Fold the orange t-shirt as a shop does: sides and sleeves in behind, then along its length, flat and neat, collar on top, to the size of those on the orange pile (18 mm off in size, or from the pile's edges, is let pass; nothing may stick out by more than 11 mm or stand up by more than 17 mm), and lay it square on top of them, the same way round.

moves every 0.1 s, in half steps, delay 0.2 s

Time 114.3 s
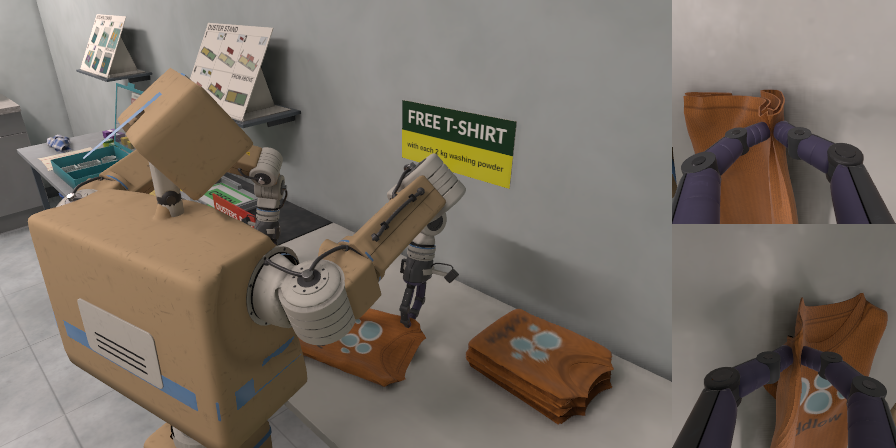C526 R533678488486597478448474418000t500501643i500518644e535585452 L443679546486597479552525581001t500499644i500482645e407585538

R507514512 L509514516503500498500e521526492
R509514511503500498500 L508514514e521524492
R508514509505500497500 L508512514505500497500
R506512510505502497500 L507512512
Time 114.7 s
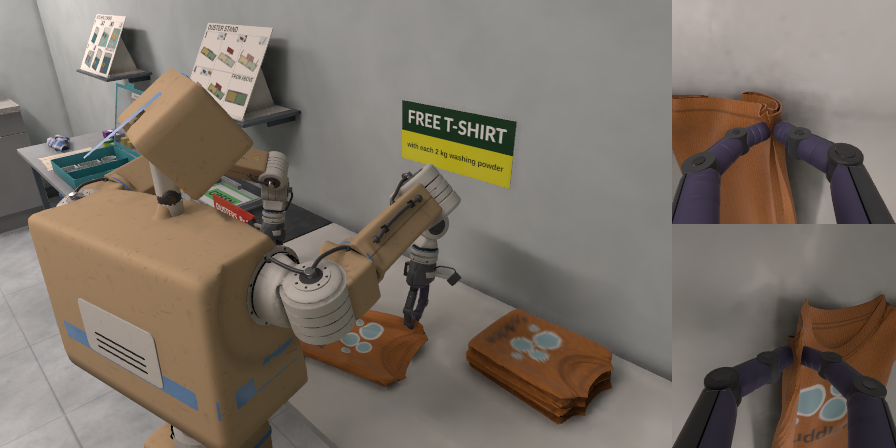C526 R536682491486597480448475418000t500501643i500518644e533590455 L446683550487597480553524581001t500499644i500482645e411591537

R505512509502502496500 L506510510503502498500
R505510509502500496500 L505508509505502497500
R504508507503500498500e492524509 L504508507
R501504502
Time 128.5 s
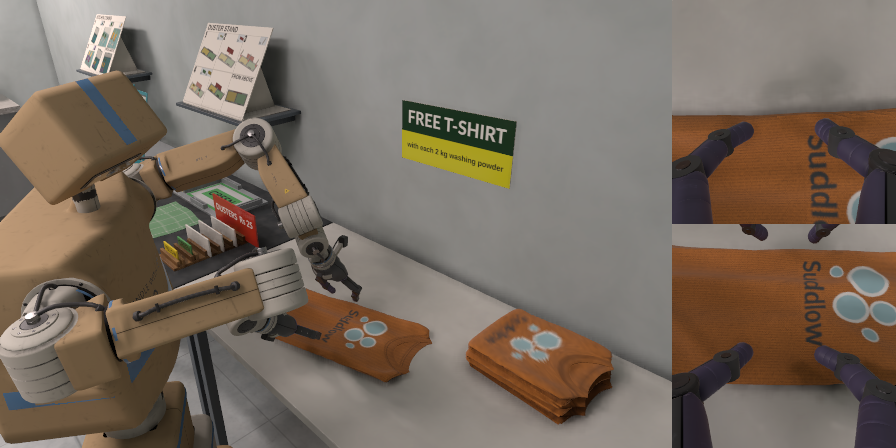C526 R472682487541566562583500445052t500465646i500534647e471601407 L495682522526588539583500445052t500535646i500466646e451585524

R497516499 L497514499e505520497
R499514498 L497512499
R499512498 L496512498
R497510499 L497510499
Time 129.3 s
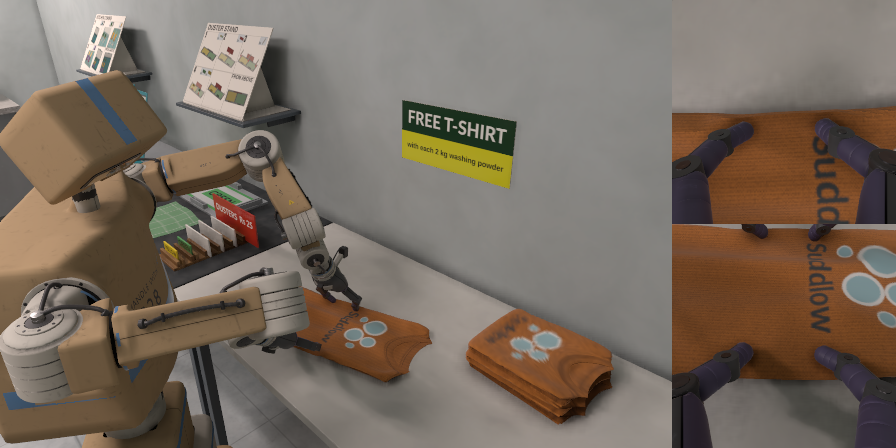C526 R472690487541566562583500445052t500465646i500534647e472609405 L495689522526588539583500445052t500535646i500466646e452591525

R499500498
Ri500500499
hold
hold
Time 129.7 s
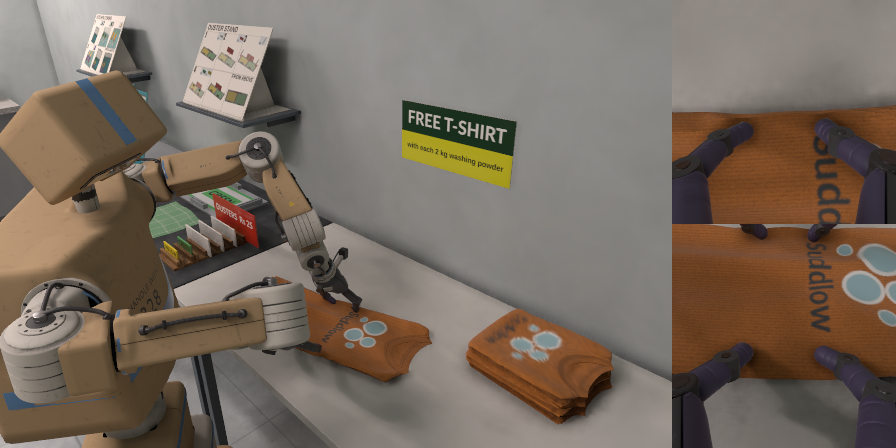C526 R472690487542566563583500445052t500465646i500534647e472611404 L495690522527588539583500445052t500535646i500466646e452592525

R497502499 L499500498
Rt500501500 L499502498
R496502498 L497502499i500500501
L497502499
Ri500500501
R499502498
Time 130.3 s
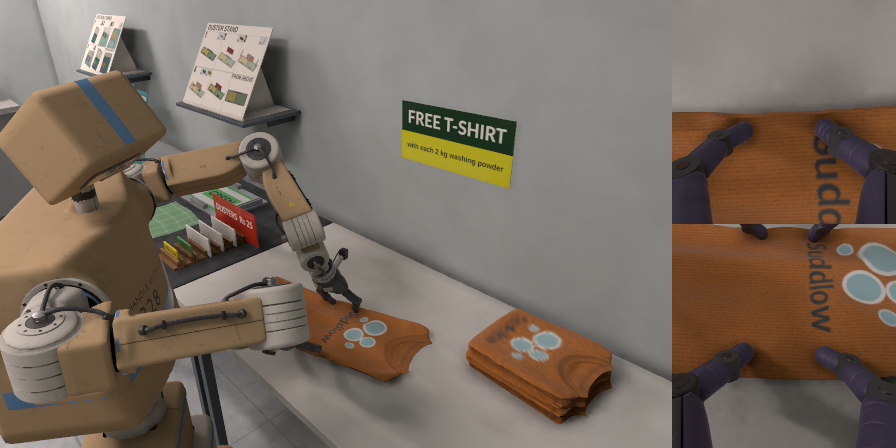C526 R472690487542566563583500445052t500466646i500534646e472611404 L495690522527588540583500445052t500535646i500466647e452592524

Rt500505500i500496501 L497502499500500500500t500495500i500505500
Rt500512500i500488500 Lt500488500i500512500
Li500512500
Rt500504499i500494499 Lt500496499i500508499
Rt500515495i500477493 Lt500485495i500524492
Rt500525490i500464484 Lt500474489i500537482
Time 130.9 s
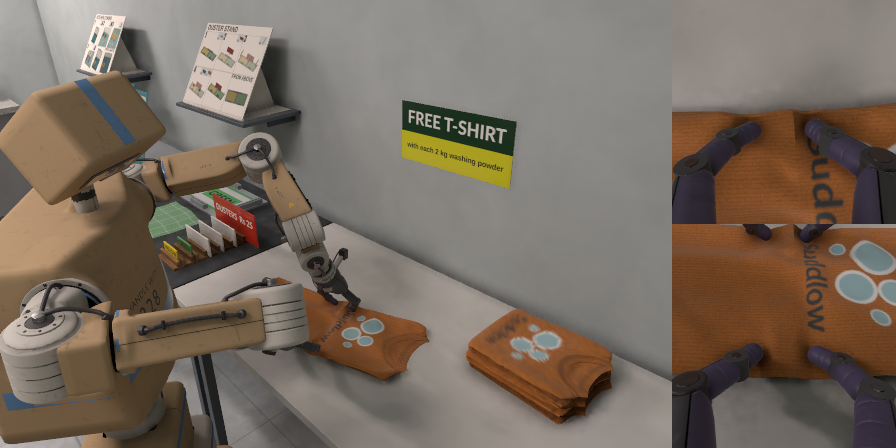C526 R472690487542566563583500445035t500475646i500527647e472611404 L495690521526588540583500445035t500525646i500474647e452592524

Rt500528488i500460480 Lt500472488i500538480
Rt500519492i500474487 Lt500482492i500524488
Rt500513496i500483494 Lt500489497i500514495
R497500499t500507499i500491498 Lt500495500i500507500
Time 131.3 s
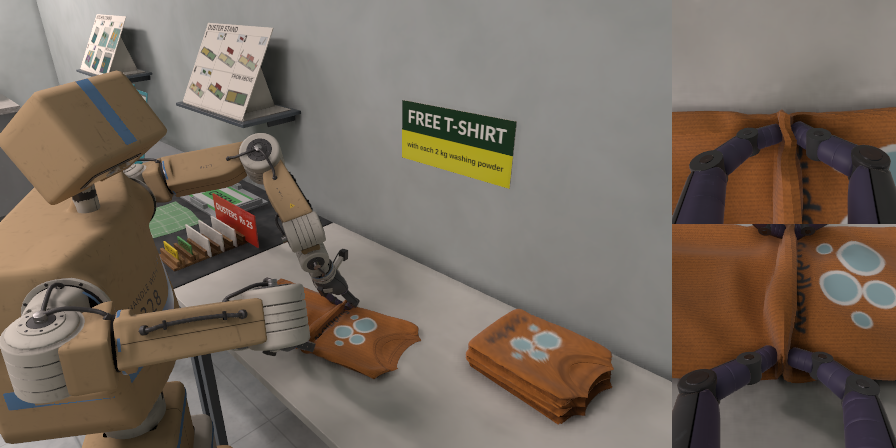C526 R472691487542566563583500445005t500488642i500509641e472612404 L495691521526588540583500445002t500512641i500493640e453592524

Rt500504500i500495500 Lt500498501i500503501
Rt500502500i500498500 L500500500t500499501i500501501
Rt500501501i500500501 Lt500499501i500499501
Rt500500501i500501501 Lt500500501i500498502
Rt500500501i500502502 Li500498502
Lt500501501i500498502
R498504501t500499500i500502501 L498502501i500498501
Rt500499501
Ri500502501 Li500498501
hold
Li500498501
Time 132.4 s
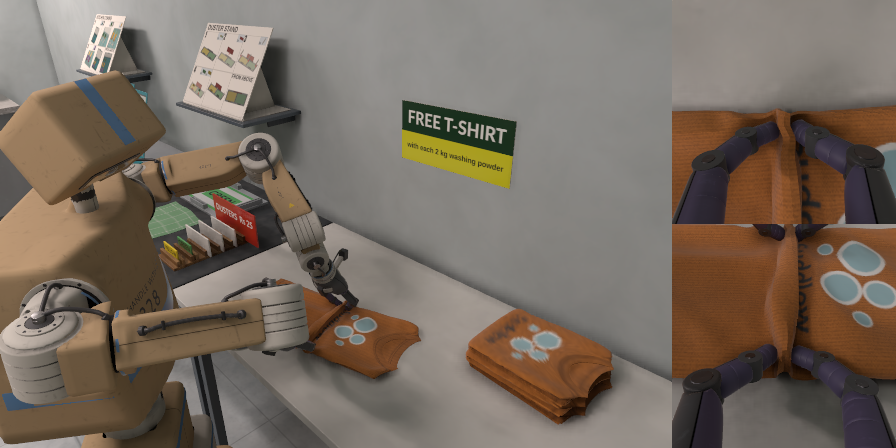C526 R472690487542566563583500445009t500487645i500513645e472612404 L495690521527588540583500445007t500513645i500489645e453592524

Rt500500501i500500501 Lt500500501i500500501
Rt500508497i500488496 Lt500492497i500512495
Rt500518491i500474487 Lt500483492i500525487
Rt500525486i500464478 Lt500475486i500535478
Rt500525486
hold
hold
Lt500476487
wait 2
R497498499 L498494501
R497490499 L498488501
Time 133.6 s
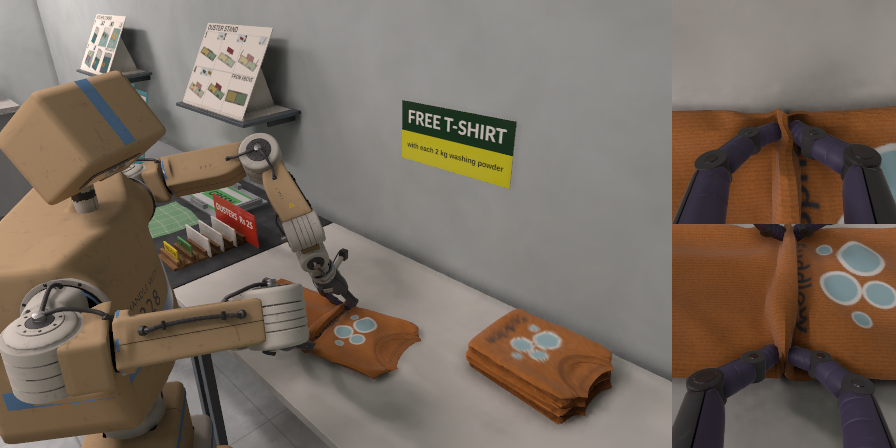C526 R472691487542566563583500445003t500489644i500509644e472612404 L495690521527588540583500445002t500510644i500492644e453592524

R497484499 L498484501
R497480499 L497480499
R497476499 L496476498i500533478
R499472498 L497472499
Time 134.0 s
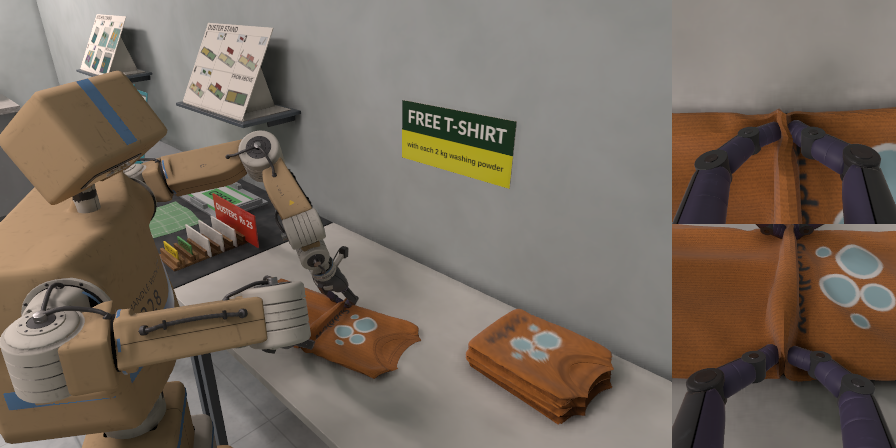C526 R472689487541566563583500445003t500489644i500509644e472611403 L495688522527588540583500445001t500510644i500492644e452591525

R499470498 L497470499
R497468499 L497470499
R497466499 L499466498
R499464498 L499464498
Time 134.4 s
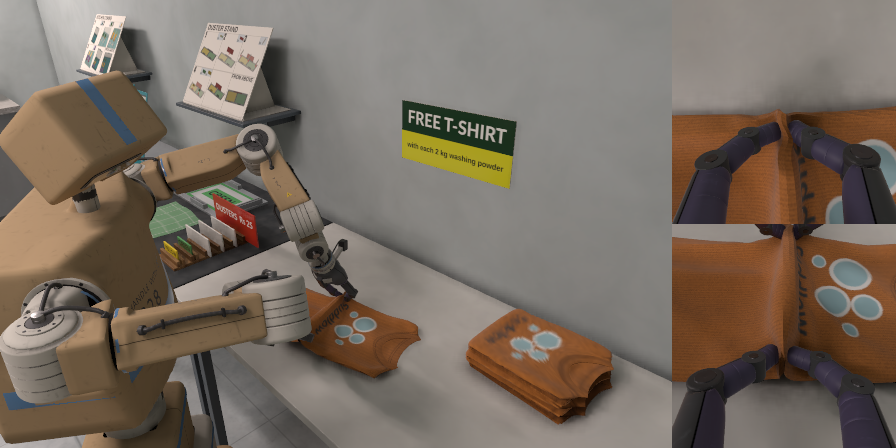C526 R472684487541566563583500445003t500489644i500509644e473608403 L495683521527588539583500445001t500510644i500492644e451588525

R500462500 L499460498
R500458500499502498500 L500458500499500498500
R500454500 L500454500498500497500
R500452500500500496500 L500454500498500497500
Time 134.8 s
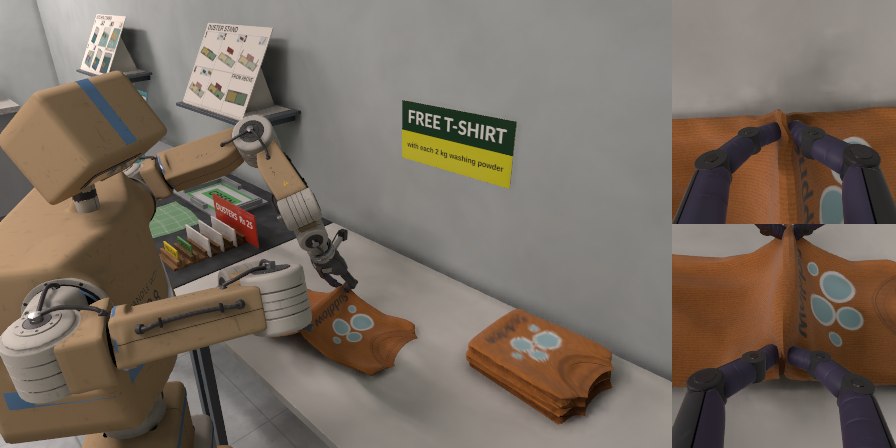C526 R472676487541566563583500445003t500489644i500509644e473604403 L495676521527588539583499444001t500510644i500492644e450583526

R502450499 L500450500498500497500
R502448499 L503448501497500495500
R504448500498500497500 L503448501497500495500
R503450501 L503448501497500495500t500476486e482462501
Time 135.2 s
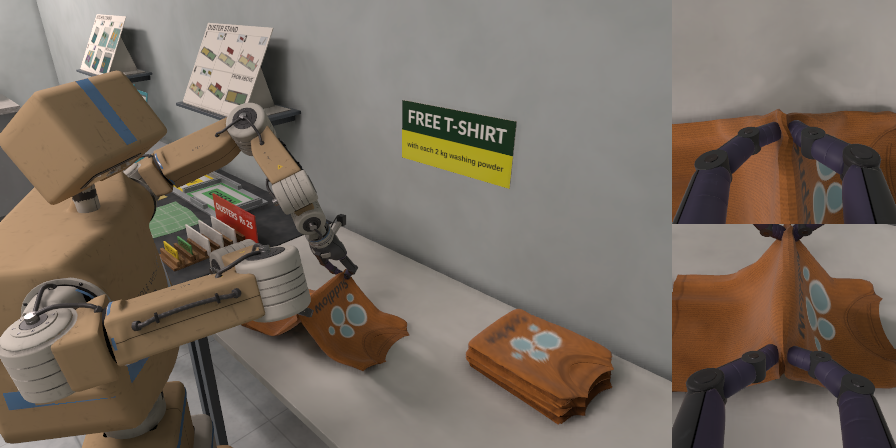C526 R473667487543565562583498445003t500489644i500509644e472597403 L496666522529588538583496444001t500510644i500492644e447577529

R503450501500500496500 L503448501497500495500e479456496
R503448498500502496500 L503448498497500495500e478460499
R503450498500502496500 L503452498497500495500
R504450500498500497500 L504452500496500493500
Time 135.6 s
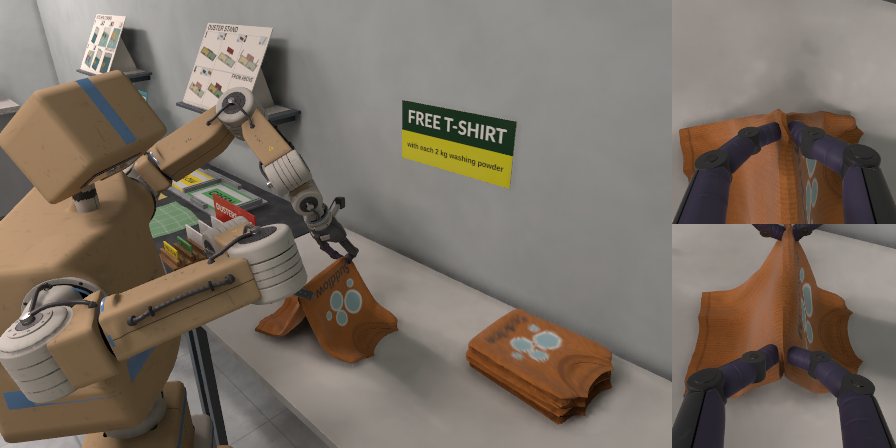C526 R474656487544565562583496445003t500489644i500509644e471589403 L497656522533587536583491445001t500510644i500492644e443568530

R505452501497500495500 L504452502496500493500
R505452501499500494500 L505452501496500493500
R504454500499500494500 L506452499496500493500
R506456499499500494500 L506456499495498491500
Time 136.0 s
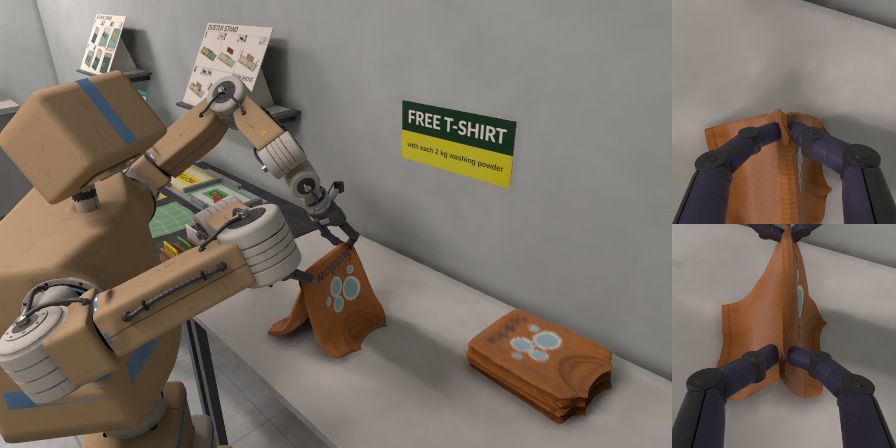C526 R475647488547564561583492445003t500489644i500509644e470582403 L498646522537587533582486445001t500510644i500492644e439562532

R509454499499500494500 L507456500495498491500
R507456500497500495500 L505458501495500491500
R507458500497500495500 L505456501497500490500
R507460500499500494500 L507460500497500490500
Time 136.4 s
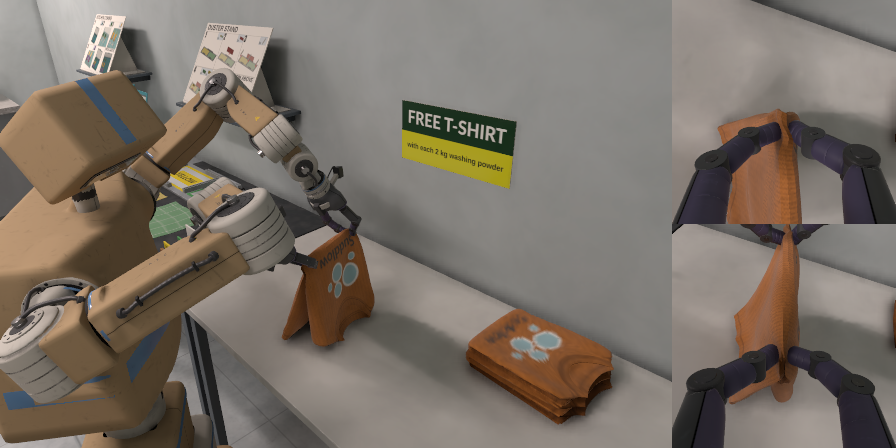C526 R477638488549563560583489445003t500489644i500509644e468576402 L500638523542586530582479446001t500510644i500492644e435559535

R508460498499500494500 L509460499495500491500
R508464498499500494500 L507464500496500493500
R507466500497500495500 L505466501498500492500
R507466500497500495500 L504466500497500490500
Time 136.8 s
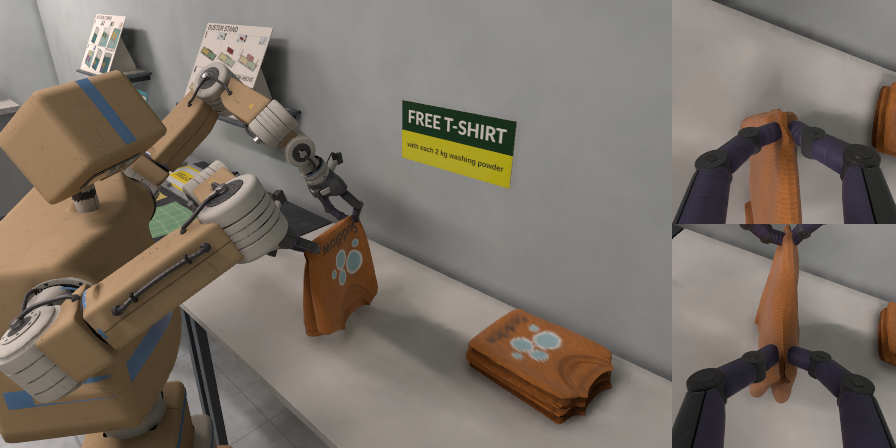C526 R479630488551562559582485445003t500490644i500509644e466571401 L502630523547584527580473447001t500510644i500492644e431556537

R504468500 L506470499495500491500
R504472500500500496500 L506472499496500493500
R503484498 L503482498
Li500533479
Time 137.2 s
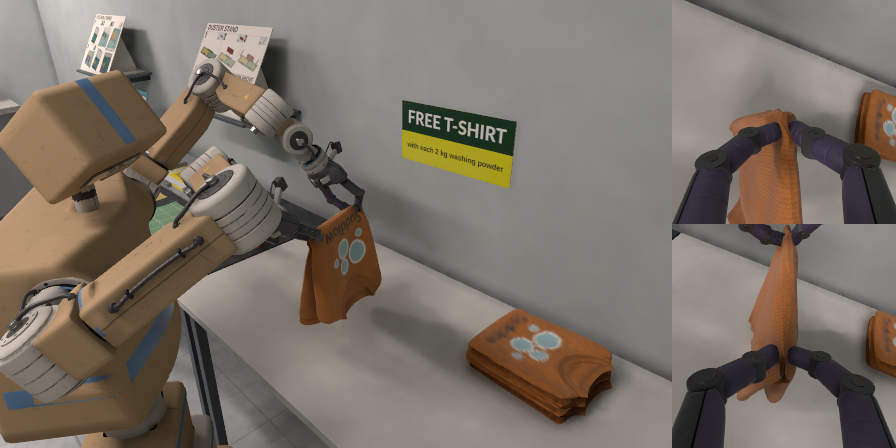C526 R481624489553562558582481446003t500490644i500509644e464567401 L504624524552582525578467448001t500510644i500492644e429554539

R498496497
hold
hold
R496498498
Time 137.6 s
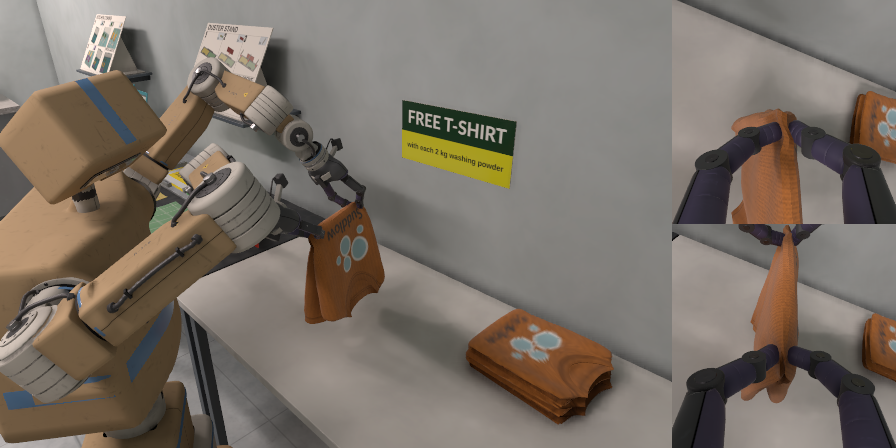C526 R481623489554561558582480446003t500490644i500509644e463567400 L505622524552582525578466448001t500510644i500492644e428554540

hold
hold
hold
hold
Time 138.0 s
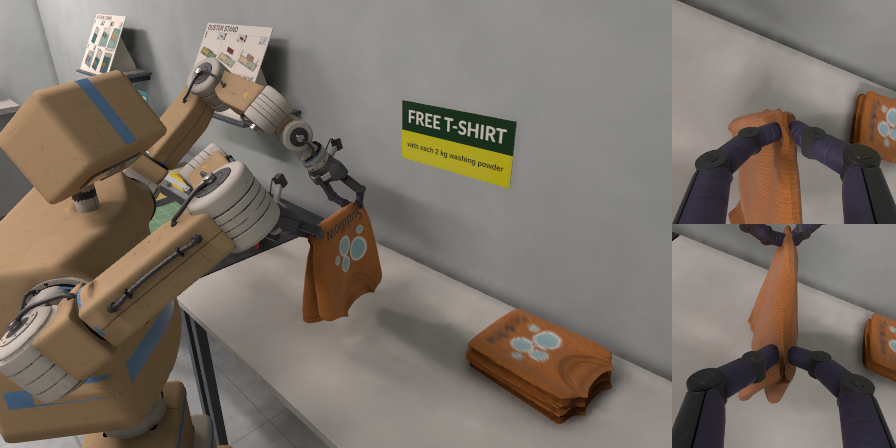C526 R481623489554561558582480446003t500490644i500509644e463566401 L504622524552582525578466448001t500510644i500492644e428554540

hold
hold
hold
hold
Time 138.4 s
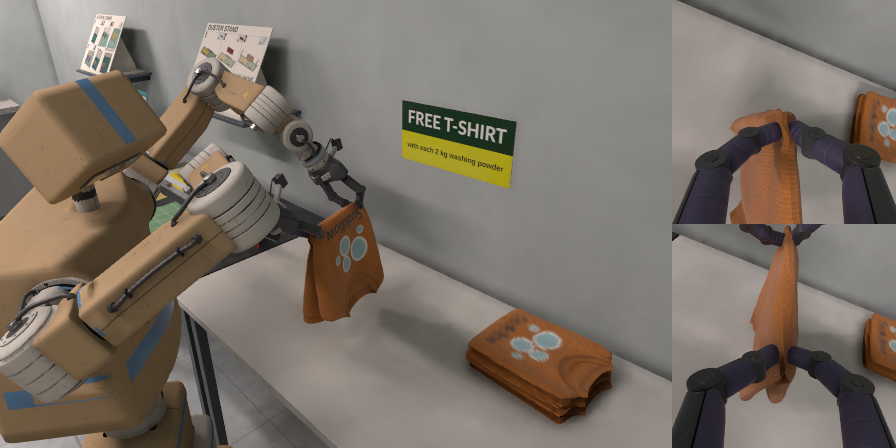C526 R481623489554561558582480446003t500490644i500509644e463567401 L504622524552582525578466448001t500510644i500492644e428554540

hold
hold
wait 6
R506496499499500498500 L504494500498500497500
R516494500498500497500 L513492502497500495500
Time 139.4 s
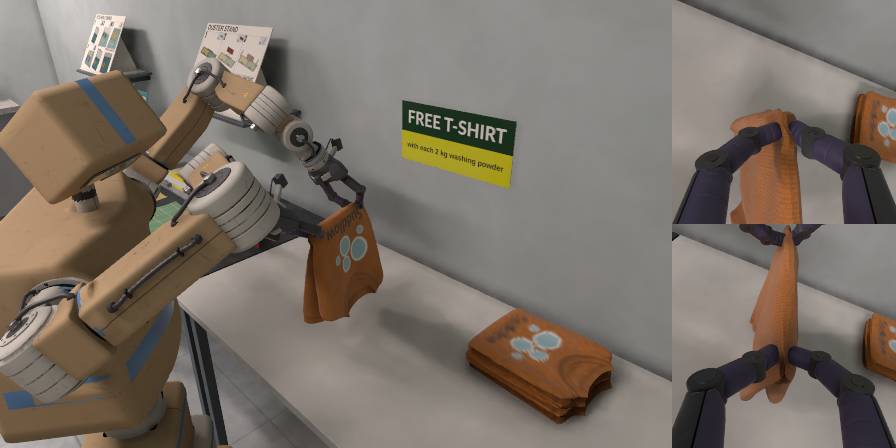C526 R481623489554561558582480446003t500490644i500509644e463567401 L504622524552582525578466448001t500510644i500492644e428554540

R524492502499498494500 L521492504494498494500
R527490503499498494500 L526492506493498492500
R534488503499498494500 L531490505491500489500
R537488504498498492500 L535488508490500487500
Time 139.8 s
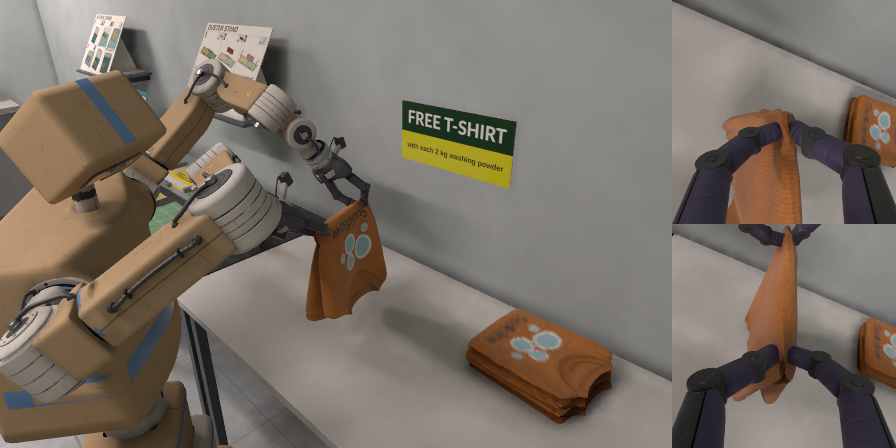C526 R485622490555560558581478446003t500490644i500509644e464567400 L508621524555581523577462449001t500510644i500492644e428554541

R542486505498498489500 L537486508490500487500e503510510
R545486506498496489500 L540486509489500485500
R548486507498496489500 L544484509489500485500
R550486506497496490500 L548484511488500484500
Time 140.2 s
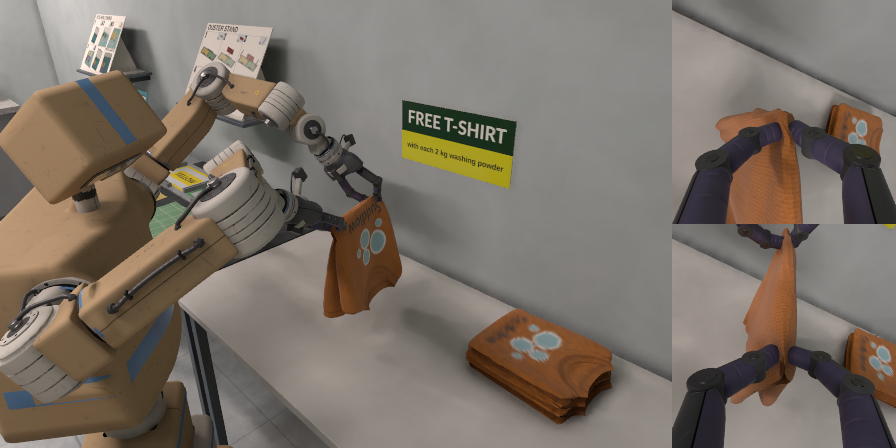C526 R494620491557558558581472448003t500490644i500509644e465568399 L516619526561577517574452453001t500510644i500492644e429557543

R552484507497498490500 L550484510488500484500
R553484508498498489500 L550484510487498482500
R555484507499496487500 L550484510487498482500
R555484507497496488500 L551484512487500482500
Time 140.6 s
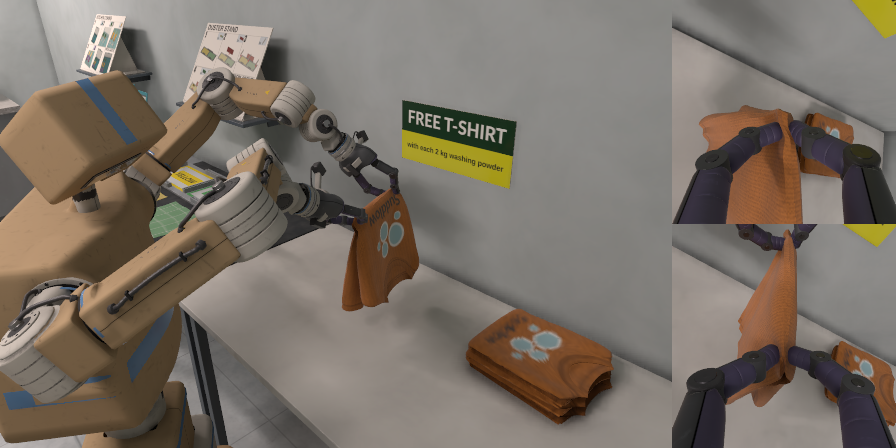C526 R506617493560556558580466451003t500490644i500509644e465569399 L527617529569572511568441458001t500510644i500493644e430560546

R552484507497496488500 L548486511488500484500
R550484506498496489500 L547486510488500484500
R548484507498496489500 L545484511490500483500
R547486505498496489500e492500518 L543486510490500483500
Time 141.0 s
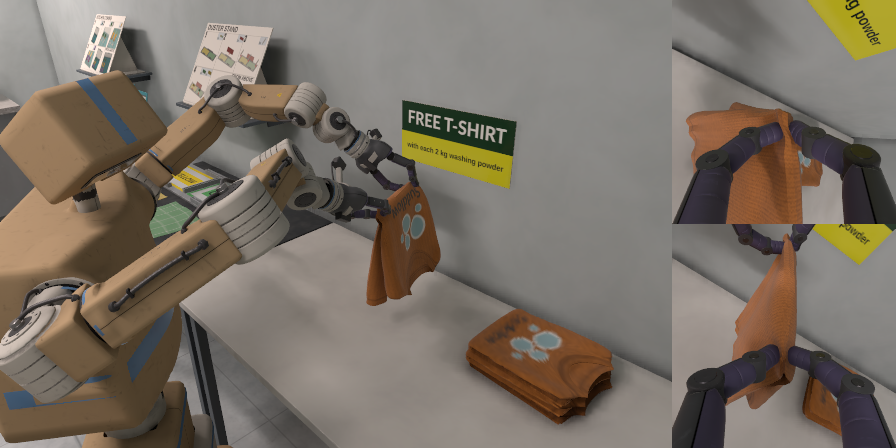C526 R518615496563552558578458454003t500490644i500509644e466571400 L539614532576564505561430464001t500510645i500493644e433565548

R542486505498498489500e489496520 L540486509491500484500
R540486505499498491500t500524486e490500522 L536488507492500486500
R534488503499498491500e490502522 L533488504492500486500
R529490502499498494500e490504522 L528490505493500488500
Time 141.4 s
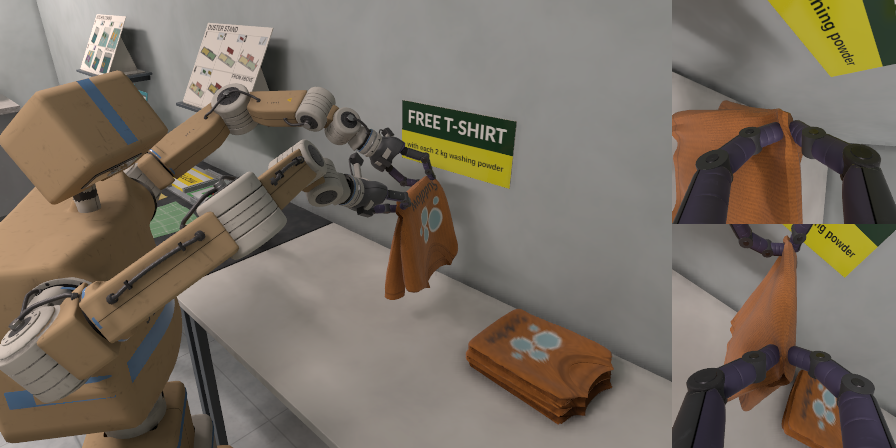C526 R528612498565549559576452456002t500490644i500509644e464571403 L548612534583556501554421469001t500510645i500493643e436570548

R523488500499498494500e495508519 L523490503495500491500
R519490501 L515492503496500493500
R510494497501498497500 L506496499
R501496497
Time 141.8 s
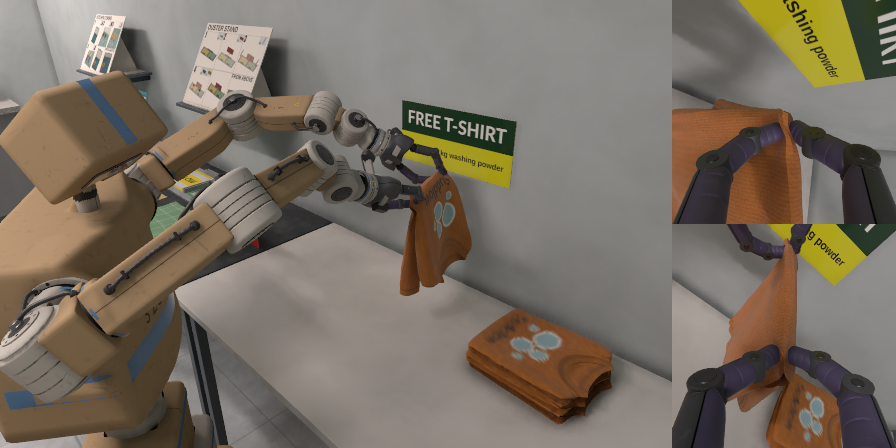C526 R534610499566547559575448458002t500490644i500509644e462571407 L555610535586551499548417473001t500510645i500493643e438573548

hold
L496496498
hold
hold
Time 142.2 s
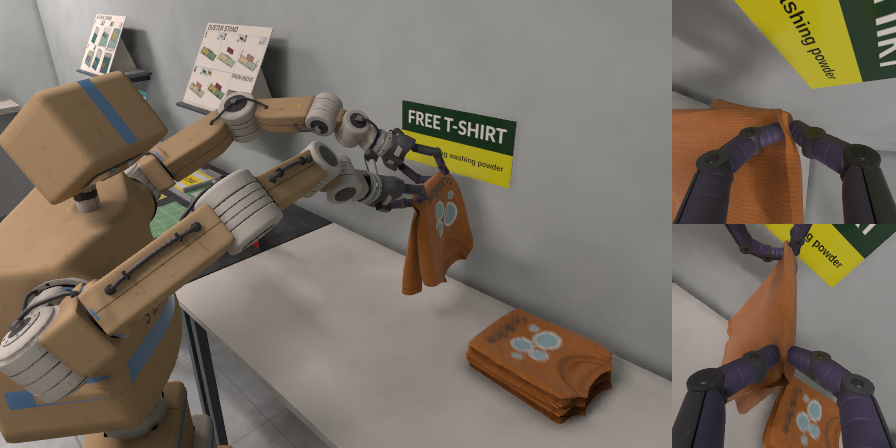C526 R535610499565546560575448458002t500490644i500509644e463571408 L555610535587549498547416474001t500510645i500493643e439574548

R497498495 L497498495
R496498493
L497496495
hold
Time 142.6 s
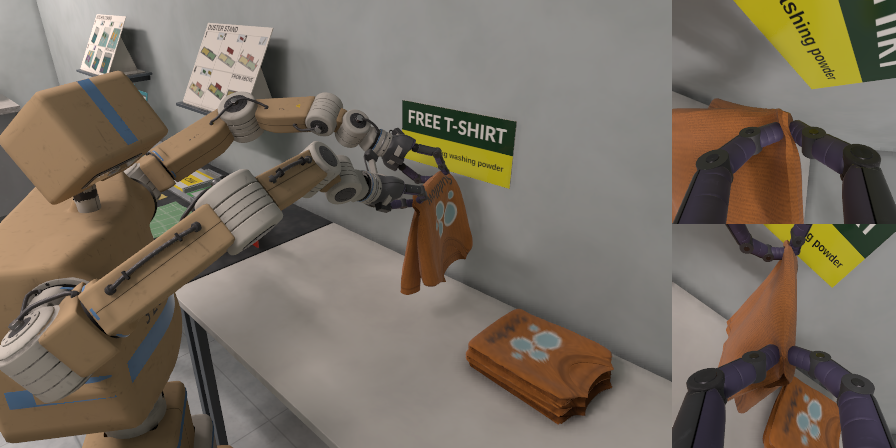C526 R535610499565546560575448458002t500490644i500509644e463571407 L555610535587549498547416474001t500510645i500493643e439574547

hold
hold
hold
hold
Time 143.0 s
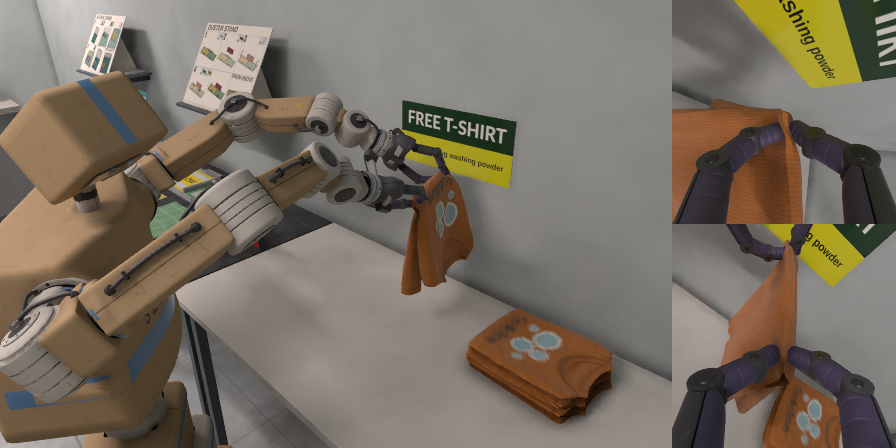C526 R535610499565546560575448458002t500490644i500509644e463571407 L556610535587549498547416474001t500510645i500493643e439574547

hold
B500500499
B503500495
B509498489
B517497481
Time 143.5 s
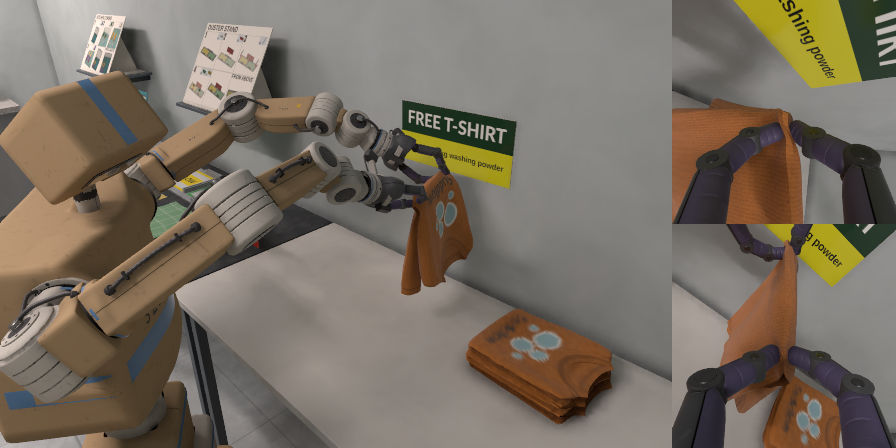C526 R535610498566546560575448458002t500490644i500509644e463571407 L556610535587549498547416474001t500510645i500493643e439574547

L501500495 B523495473
B529494465
B534493460
B537492456
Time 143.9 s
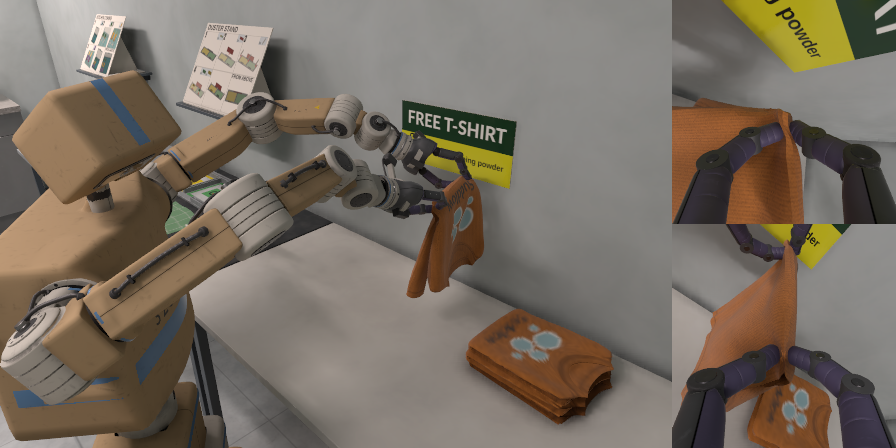C526 R546611489569546555572448454002t500490644i500509644e467572403 L569610524587549492546416471001t500510645i500493643e451574544

B539491454
B539491455
B538492456
B535493459
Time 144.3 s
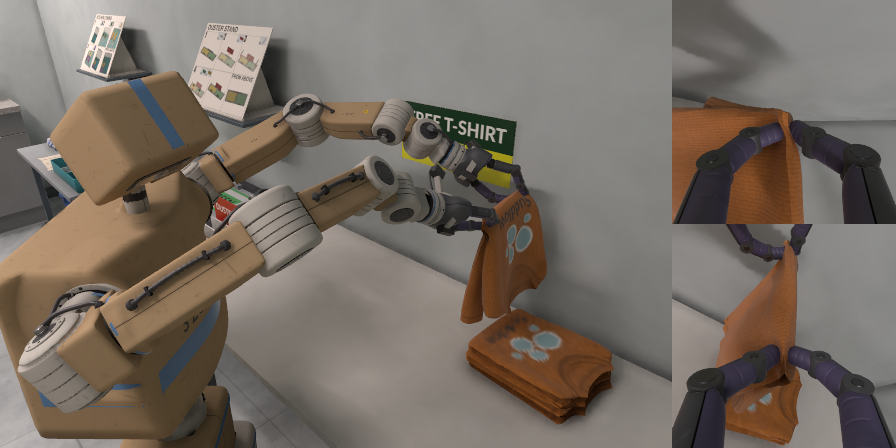C526 R567611467576546546565448445002t500490644i500509644e477571392 L593610499585550482541416465001t500511645i500493643e478574534

B530494465
B525494470
B518496479
B511498487
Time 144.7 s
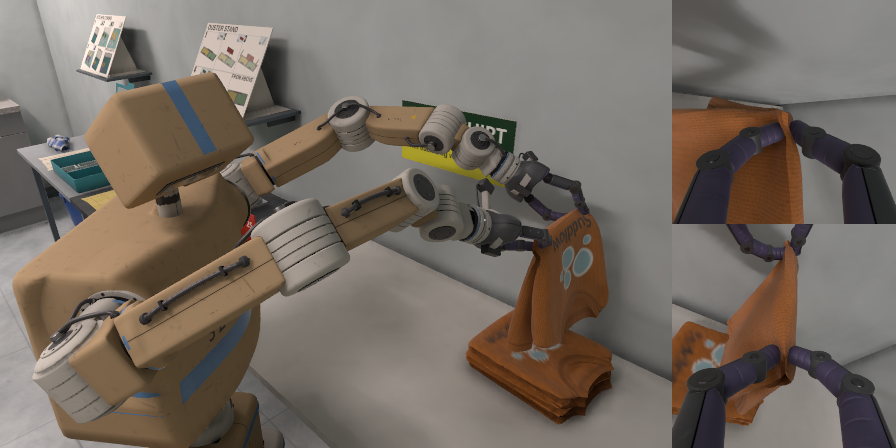C526 R582611446580546537559448438002t500490644i500509644e485571381 L613610474582550472537416461001t500511645i500493643e503574522

hold
hold
hold
R500498496500502500500
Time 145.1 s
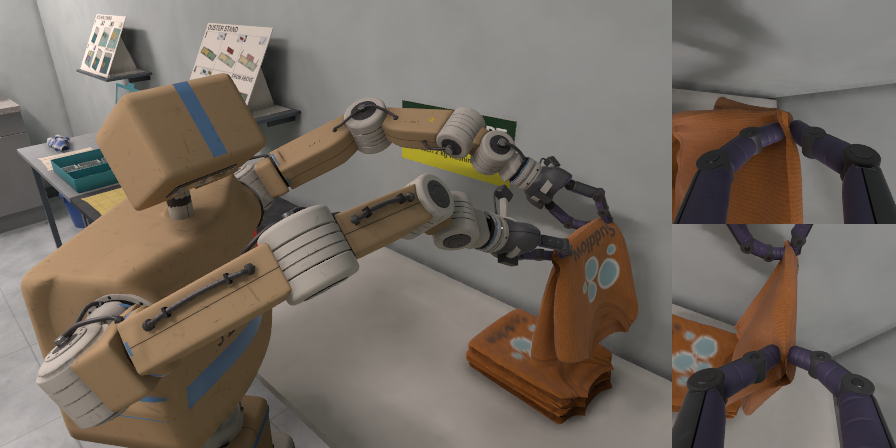C526 R586610439582546535557448436002t500490644i500509644e487571376 L617610467581549470536416459001t500511645i500493643e511574517

hold
hold
hold
hold
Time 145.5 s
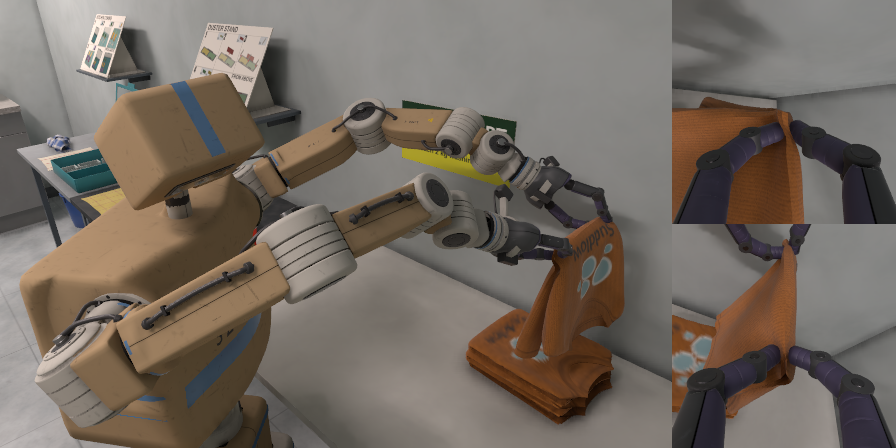C526 R586610439582546534556448436002t500490644i500509644e487571377 L617610467581549470536416460001t500511645i500493643e511574517

hold
hold
hold
hold
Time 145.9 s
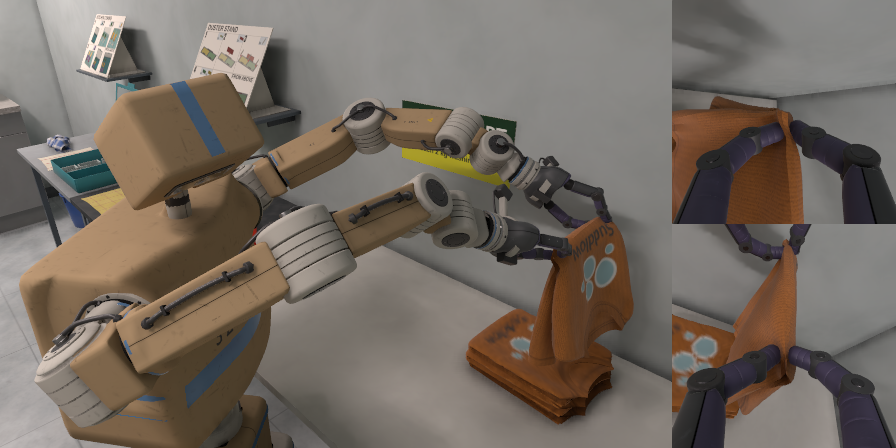C526 R586610439582546534556448436002t500490644i500509644e487571377 L617610467581549470536416460001t500511645i500493643e511574517

hold
hold
hold
hold
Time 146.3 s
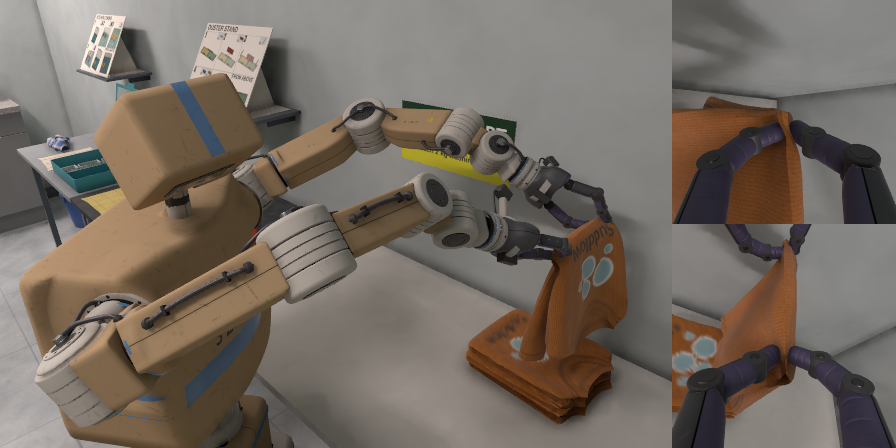C526 R586610439582546534556448436002t500490644i500509644e487571377 L617610467581549470536416460001t500511645i500493643e511574517

hold
hold
hold
hold
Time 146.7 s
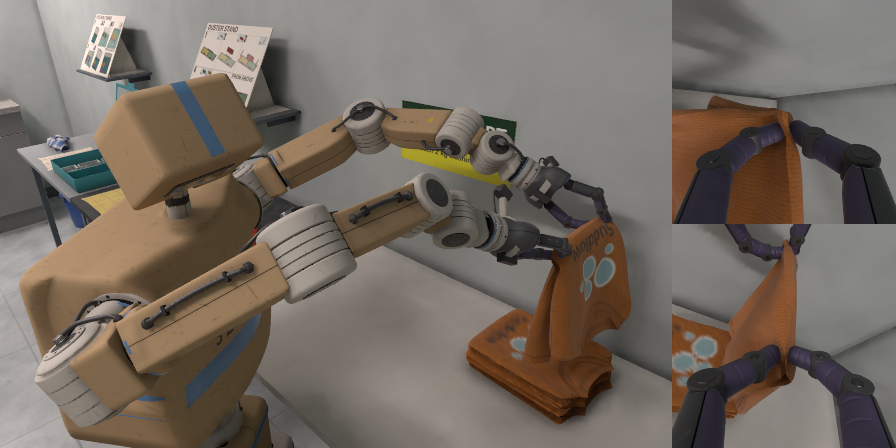C526 R586610439582546534556448436002t500490644i500509644e487571377 L617610467581549470536416460001t500511645i500493643e511574517

hold
hold
hold
hold
